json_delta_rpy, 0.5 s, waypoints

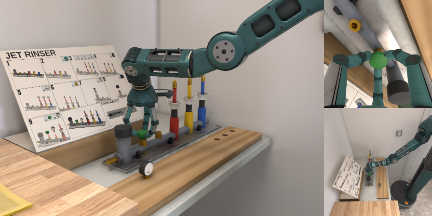R 564 258 62, 1 1 -100, -73 68 -1, 32, tips 0 -23 151, 21 12 151, -21 12 152. Base. Camera -284 673 382, 84 -48 -25, -50 -87 0

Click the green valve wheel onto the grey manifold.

{"arm": {"position": {"x": 0.0, "y": -0.1, "z": -12.9}, "rotation": {"roll": -0.2, "pitch": 0.6, "yaw": 0.0}, "grip": 0.11, "thumb": {"thumb_x": 0.0, "thumb_y": 32.5, "thumb_z": -19.9}, "index": {"index_x": -41.0, "index_y": -24.0, "index_z": -33.0}, "middle": {"middle_x": 41.0, "middle_y": -24.0, "middle_z": -33.9}}, "base": {"forward": 0.1, "left": 0.0, "turn_left": 0.0}}
